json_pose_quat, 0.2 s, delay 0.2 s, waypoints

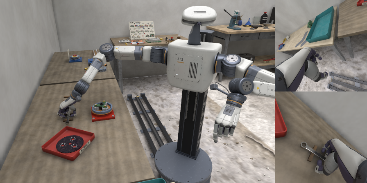R 557 -593 2, 0 -2 -100, 68 -73 2, 17, tips 17 23 107, 18 67 107, 7 43 68, -10 40 60, -22 41 55. L 496 274 163, 0 0 -100, -99 17 0, 32, tips 15 -14 124, 15 -79 126, 6 -43 74, -9 -40 66, -21 -39 60. Base. Camera 1263 345 705, -77 -47 -44, -52 86 -1
{"right": {"position": [0.557, -0.593, 0.002], "rotation": [0.009, 0.930, 0.368, -0.002], "gripper": 0.017, "thumb": [0.017, 0.023, 0.107], "index": [0.018, 0.067, 0.107], "middle": [0.007, 0.043, 0.068], "ring": [-0.010, 0.040, 0.060], "little": [-0.022, 0.041, 0.055]}, "left": {"position": [0.496, 0.274, 0.163], "rotation": [0.001, 0.643, -0.765, 0.000], "gripper": 0.032, "thumb": [0.015, -0.014, 0.124], "index": [0.015, -0.079, 0.126], "middle": [0.006, -0.043, 0.074], "ring": [-0.009, -0.040, 0.066], "little": [-0.021, -0.039, 0.060]}, "base": [0.000, 0.000, 0.000]}

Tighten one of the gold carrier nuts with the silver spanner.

{"right": {"position": [0.557, -0.594, 0.002], "rotation": [0.006, 0.927, 0.375, -0.005], "gripper": 0.013, "thumb": [0.017, 0.027, 0.106], "index": [0.017, 0.067, 0.108], "middle": [0.007, 0.043, 0.073], "ring": [-0.010, 0.041, 0.064], "little": [-0.022, 0.041, 0.057]}, "left": {"position": [0.495, 0.275, 0.163], "rotation": [0.003, 0.643, -0.766, 0.001], "thumb": [0.015, -0.014, 0.125], "ring": [-0.010, -0.040, 0.066]}}
